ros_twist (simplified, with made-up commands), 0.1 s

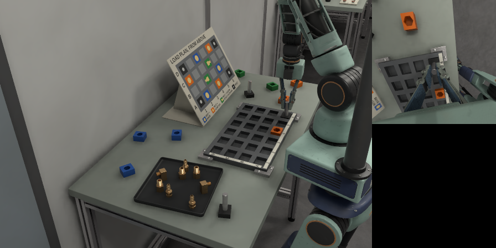R 337 -271 75, -1 -1 -100, -94 -34 1, 15. Base. Camera -341 1027 871, 59 -62 -53, -74 -67 -4

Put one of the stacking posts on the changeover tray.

twist: {linear: {x: -0.001, y: -0.001, z: -0.003}, angular: {x: 0.00, y: 0.00, z: 0.00}}
gripper: {position: 0.025}
cmd_vel: {linear: {x: 0.000, y: 0.000}, angular: {z: 0.00}}
